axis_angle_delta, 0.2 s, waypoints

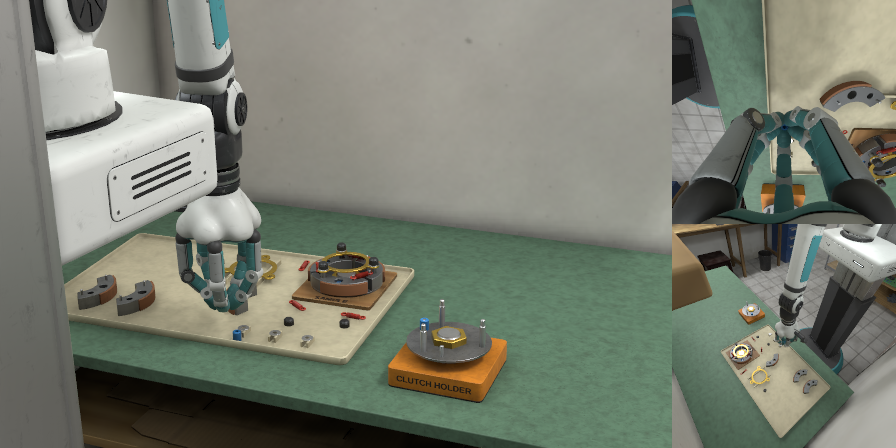R 469 140 58, 0 0 -100, 74 -67 0, 7, tips 0 -11 146, 11 -4 146, 7 10 146, -7 9 146, -10 -3 146. Base. Camera -559 -677 667, 79 49 -37, 52 -85 -2

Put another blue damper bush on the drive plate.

position: 0.3 -4.4 1.5; rotation: 0.00 0.01 1.00 8.3; gripper: 0.0; thumb: 0.0 0.5 -0.2; index: -0.6 0.2 -0.4; middle: -0.4 -0.6 -0.4; ring: 0.4 -0.6 -0.4; little: 0.7 0.2 -0.4
base: 0.1 0.1 0.0
